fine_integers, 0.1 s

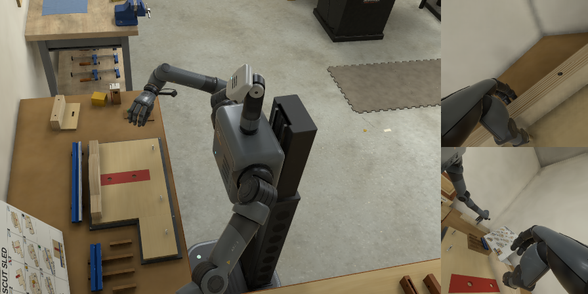R 372 -347 210, 39 55 -74, 42 61 67, 46, tips 16 15 123, 26 77 124, 6 78 124, -15 78 121. L 621 653 49, 1 4 -100, -17 -98 -4, 66, tips 17 -6 124, 27 -88 125, 6 -88 125, -16 -89 121. Base. Camera 498 965 1454, -24 -65 -72, -96 26 8
37182,-34738,21030,8168,26146,10032,4573,1641,1522,12344,2632,7734,12440,560,7755,12438,-1534,7776,12111,62104,65326,4894,-30909,2717,-156,6587,1689,-562,12407,2730,-8789,12503,560,-8808,12468,-1634,-8872,12100,0,0,0

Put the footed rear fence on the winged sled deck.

37162,-34734,21039,8167,26144,10032,4583,1637,1451,12354,2674,7719,12438,560,7722,12433,-1571,7776,12108,62078,65360,4949,-30904,2708,-167,6458,1692,-707,12407,2722,-8598,12502,560,-8516,12469,-1605,-8561,12101,-1,0,-3
